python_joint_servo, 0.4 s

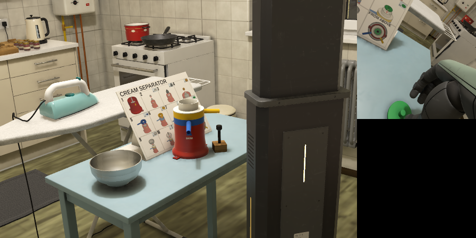R joints 33 16 62 35 -59 -67, 584 -197 81, 0 1 -100, 94 35 0, 32, tips 19 30 149, 31 82 150, 8 82 150, -14 48 80. Torso joints 824. Base. Camera -1189 544 723, 93 -19 -32, -22 -98 -5
arm.servo_j([0.579, 0.278, 1.083, 0.603, -1.035, -1.165])
arm.gripper.move(0.032)
arm.move_thumb(0.019, 0.030, 0.149)
arm.move_index(0.031, 0.082, 0.150)
arm.move_middle(0.008, 0.082, 0.150)
arm.move_ring(-0.014, 0.048, 0.080)
torso.move(0.824)
base.move(0.000, 0.000, 0.000)

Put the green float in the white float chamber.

arm.servo_j([0.579, 0.342, 0.841, 0.678, -0.890, -1.296])
arm.gripper.move(0.022)
arm.move_thumb(0.019, 0.036, 0.149)
arm.move_index(0.031, 0.076, 0.150)
arm.move_middle(0.008, 0.078, 0.150)
